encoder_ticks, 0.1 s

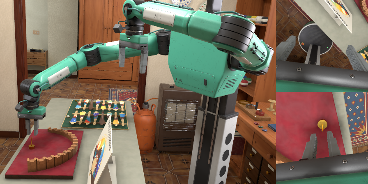R joints 73 39 -92 53 -92 71 -31, 724 -405 99, 1 1 -100, 71 -70 0, 22. L joints 106 17 -86 99 107 -97 84, 498 -8 460, 0 0 -100, 0 -100 0, 110. Torso joints 751. Base. Camera 1213 806 672, -65 -70 -27, -74 66 7
2881,2491,1001,2652,1001,2861,1699,22,3254,2239,1075,3175,3262,948,3002,110,751,0,0,2048

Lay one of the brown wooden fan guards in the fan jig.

2884,2552,996,2750,990,2866,1839,22,3254,2239,1075,3175,3262,948,3002,110,751,0,0,2048
